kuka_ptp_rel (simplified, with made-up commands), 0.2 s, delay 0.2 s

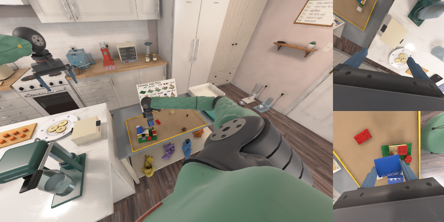R joints 33 60 -50 110 62 -87 -25, 658 -395 137, 0 0 -100, -92 40 0, 63. L joints 98 18 -89 76 -84 95 -122, 900 -36 533, 0 0 -100, 0 100 0, 110. Torso joints 862. Camera 125 -63 846, 52 -51 -69, -70 -71 0

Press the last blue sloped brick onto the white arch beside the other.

R: PTP_REL {A1 -0.17, A2 -1.36, A3 -0.34, A4 -0.52, A5 -1.22, A6 0.03, A7 2.18}
R: GRIP(52.9)
L: PTP_REL {A1 0.02, A2 -0.04, A3 0.00, A4 0.03, A5 -0.01, A6 0.02, A7 0.07}
